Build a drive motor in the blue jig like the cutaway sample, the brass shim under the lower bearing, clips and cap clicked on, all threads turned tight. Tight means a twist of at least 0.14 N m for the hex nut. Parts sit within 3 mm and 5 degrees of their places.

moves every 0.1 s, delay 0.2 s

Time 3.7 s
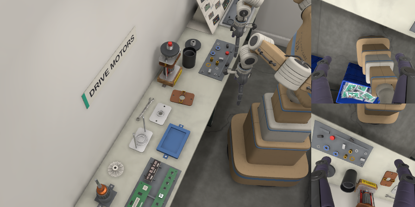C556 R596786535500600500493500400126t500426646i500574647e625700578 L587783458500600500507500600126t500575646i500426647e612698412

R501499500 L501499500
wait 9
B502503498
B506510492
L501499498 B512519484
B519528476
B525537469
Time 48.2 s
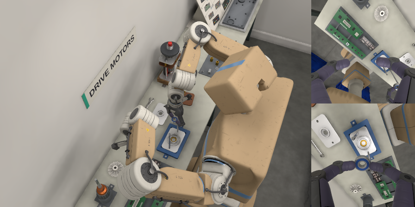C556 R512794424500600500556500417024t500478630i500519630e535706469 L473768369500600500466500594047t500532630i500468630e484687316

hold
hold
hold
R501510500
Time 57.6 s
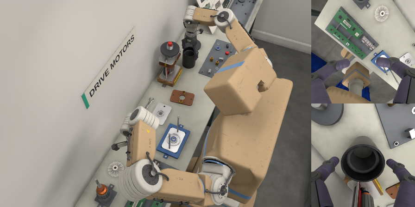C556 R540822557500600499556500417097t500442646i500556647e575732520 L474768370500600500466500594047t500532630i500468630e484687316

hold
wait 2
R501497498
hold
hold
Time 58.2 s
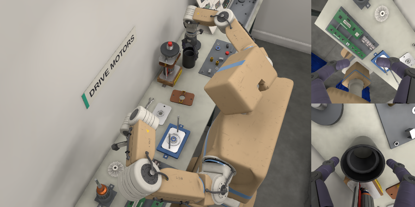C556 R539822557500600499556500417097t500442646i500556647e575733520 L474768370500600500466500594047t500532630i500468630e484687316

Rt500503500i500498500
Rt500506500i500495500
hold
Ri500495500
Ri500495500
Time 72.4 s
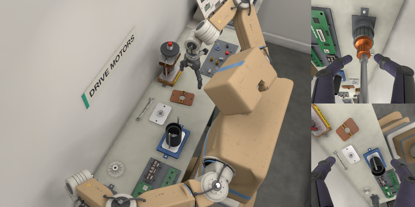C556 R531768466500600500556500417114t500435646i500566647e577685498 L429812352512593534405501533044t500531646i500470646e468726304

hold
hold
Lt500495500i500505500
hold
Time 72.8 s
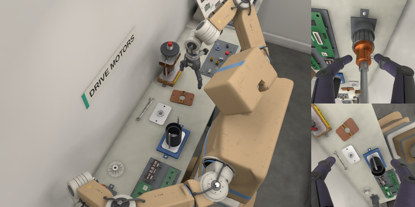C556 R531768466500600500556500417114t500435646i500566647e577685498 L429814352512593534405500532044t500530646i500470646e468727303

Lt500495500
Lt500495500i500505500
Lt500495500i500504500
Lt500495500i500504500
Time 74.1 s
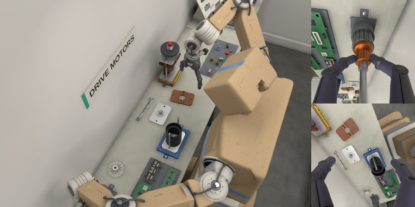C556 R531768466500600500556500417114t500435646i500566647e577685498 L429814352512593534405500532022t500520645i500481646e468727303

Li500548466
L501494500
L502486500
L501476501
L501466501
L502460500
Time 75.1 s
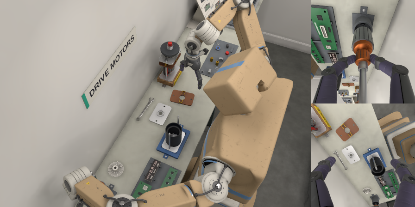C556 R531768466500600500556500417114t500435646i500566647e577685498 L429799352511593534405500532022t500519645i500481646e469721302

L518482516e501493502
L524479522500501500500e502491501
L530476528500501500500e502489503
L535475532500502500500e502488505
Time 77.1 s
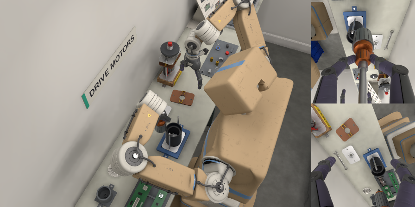C556 R531768466500600500556500417114t500435646i500566647e577685498 L500768416515594532410499544022t500519645i500481646e476699342

L519516509e502509519
L510519503e499511512
L504516499e497511506
L500509498e497508503
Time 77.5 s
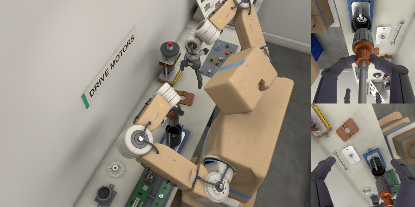C556 R531768467500600500556500417114t500435646i500566647e577685498 L511775423515593532410500544022t500519645i500480646e478702352

L500501498e499503501
Le500499500
hold
hold
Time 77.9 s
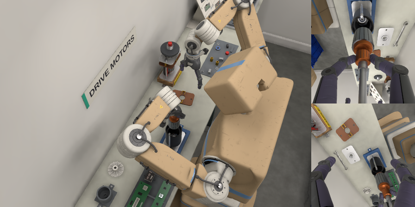C556 R531768467500600500556500417114t500435646i500566647e577685498 L511780424515593532410500543022t500519645i500480646e477705353

L499503496501500499500
L498513495502500498500
L499525496
L499532498501500499500e493523505
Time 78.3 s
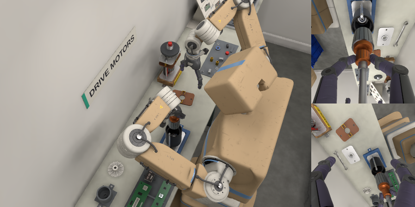C556 R531768467500600500556500417114t500435646i500566647e577685498 L511783423517593533410500544022t500519645i500480646e475708352

L501537498e494526507
L501536498e495527507
L501528498e497520505
L500517498e498512502
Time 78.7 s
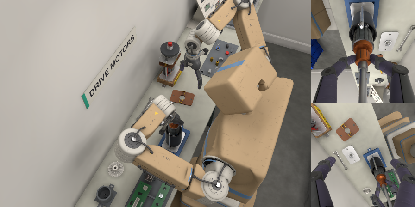C556 R531768467500600500556500417114t500435646i500566647e577685498 L511798423518592534410501544022t500519645i500481646e472719355

L500505498e499505500
Le500502500
hold
L501495498
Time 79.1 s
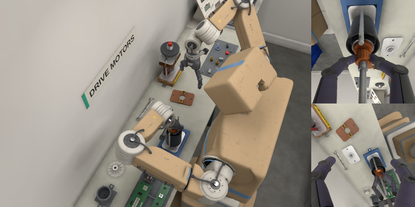C556 R531768467500600500556500417114t500435646i500566647e577685498 L511806423518592534410501544022t500519645i500481646e472722356

L501496498
L500499498
L500502497501500499500
L500503497
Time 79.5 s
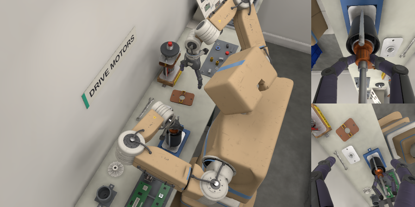C556 R531768467500600500556500417114t500435646i500566647e577685498 L511806423518592534410501544022t500519645i500480646e471723356

L500503498501500500500
L500502499
L501501498
hold
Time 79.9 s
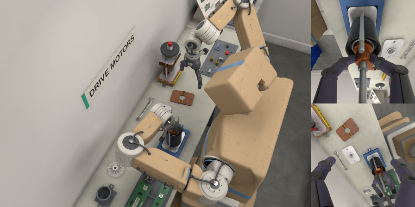C556 R531768466500600500556500417114t500435646i500566647e577685498 L510810423518592535410501544022t500519645i500480646e471726355

L500496498
hold
hold
hold
hold
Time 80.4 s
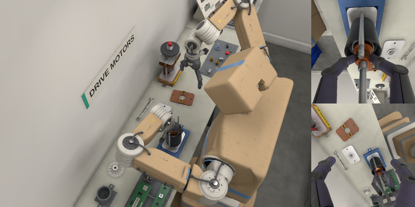C556 R531768467500600500556500417114t500435646i500566647e577685498 L510811423518592535410501544022t500519645i500480646e471727355

L500495498
L499495497
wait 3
Rt500499500
Rt500497500i500502500
Rt500494500i500505500
Rt500492500i500507500
Ri500506500
hold
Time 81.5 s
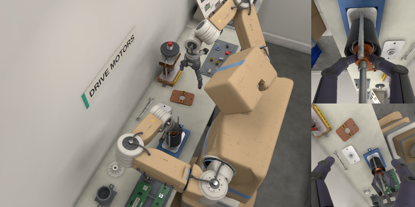C556 R531768467500600500556500417122t500430646i500569647e577685498 L510811423518592535410501544022t500519645i500480646e470727355

Rt500499500
hold
hold
R500510503500503501500t500512500i500488500e498504504 L501499499t500481492i500528487
R499522508499506502500 Lt500500501i500501500
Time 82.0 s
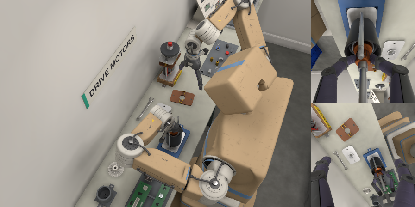C556 R531768467500600500556500417126t500425646i500574647e577685498 L510811422518592535410501544022t500519645i500480646e470727355

R499535513497511504500t500511500i500489500 Lt500502500i500498500
R498544517497516506500t500508499i500497499 Lt500504500i500496500
R498552520497521508500i500496500 L500499498t500509500i500491500
R498556522497525510500t500502500i500496500e503539527 Lt500511500i500490500
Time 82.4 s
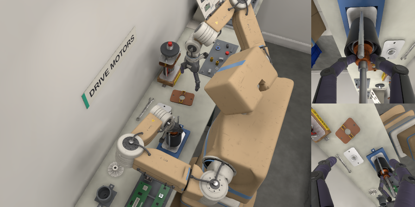C556 R530784473493600497540500408104t500440646i500561647e576693505 L510811423518592535410501544030t500523646i500477646e471727355

R498556522497528512500t500499500e505544526 Lt500507500i500493500
R498556522499529513500t500498500i500499500e504552525 L501497498
R498556521500527512500t500507501i500487501e504558522 L501486498
R497555521501525511500t500502500i500499500e503558516 L501473499
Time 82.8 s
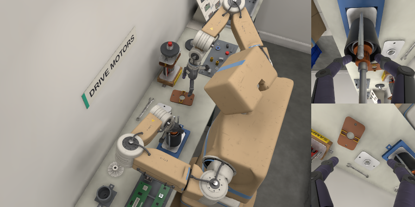C556 R529805481479598498507500400100t500441646i500558647e577712516 L510811423518592535410501544046t500532646i500469646e470727355

R498550519502522509500t500509501i500487501e502549510 L500458499
R498542516502517508500t500498499i500505499e503538506 L500450498
R498531511501511506500i500505499e508533504 L501451498
R499520508501506503500 L501457498
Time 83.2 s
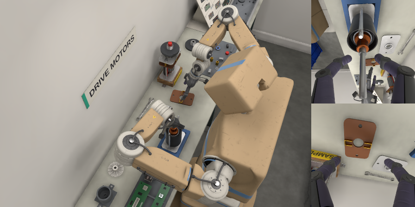C556 R527829491467594509474500403088t500446646i500551648e578732521 L510793422518592535410501544046t500531646i500469646e472716352

R500510505t500498500 L500468498
R500502501501501501500 L498480495
L494488486498500500500e501490489
R500498498 L489490476497500502500
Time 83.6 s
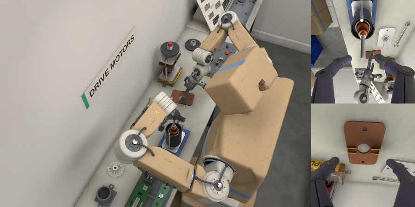C556 R527833493466593511470500405097t500443646i500557647e580738522 L509781421518592535410501544046t500531646i500469646e474708349

L483490464494501503500
L479488455491501504500
L475485448488500506500
L474484445487500507500
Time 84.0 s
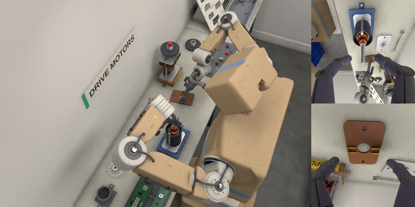C556 R527833492466593511470500405098t500443646i500557647e580738521 L503778408514595528410501544046t500531646i500469646e473703338

L473484443486500507500e511479471
L474484445486500506500e517474472
L476485449488500506500e520473474
L480488456490500505500e519478477
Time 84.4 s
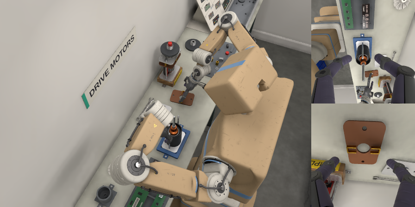C556 R527833492466593511470500405098t500443646i500557647e580738522 L491772385505599510410500544046t500531646i500469646e477694325

L484491466493500503500e516484482
L489494476496500502500e513489488
L495496487498500501500e507493495
hold
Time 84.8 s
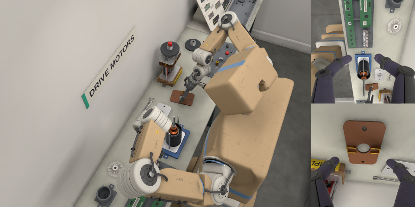C556 R527833492466593511470500405098t500443646i500557647e580738522 L484768371500600501410500544046t500531646i500469646e484687316

hold
hold
hold
hold
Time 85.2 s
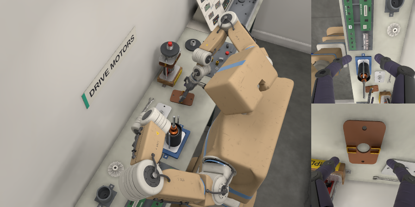C556 R527833492466593511470500405098t500443646i500557647e580738521 L483768370500600500410500544046t500531646i500469646e485686315

R500498497
hold
L500499499
hold
hold
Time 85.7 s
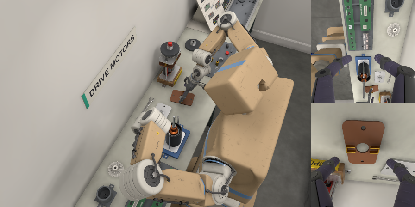C556 R527833492466593511470500405098t500443646i500557647e579738521 L483768370500600500410500544046t500531646i500469646e485686315

R500510500
R500520500500499500500
R501522500
R501518500
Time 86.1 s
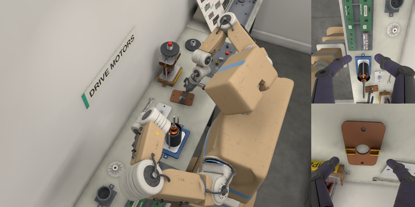C556 R526839492466593511471500404098t500443646i500557647e579741521 L483768370500600500410500544046t500531646i500469646e485686315

R501510500
hold
hold
hold
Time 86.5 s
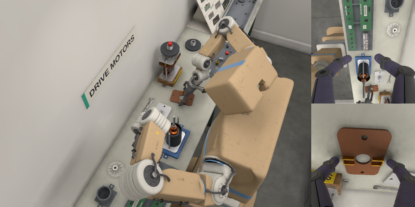C556 R527843492466593511471500404098t500443646i500557647e579745521 L483768370500600500410500544046t500531646i500469646e485686315

Rt500507500i500495500
hold
Ri500495500
Rt500502500i500495500
Ri500495500
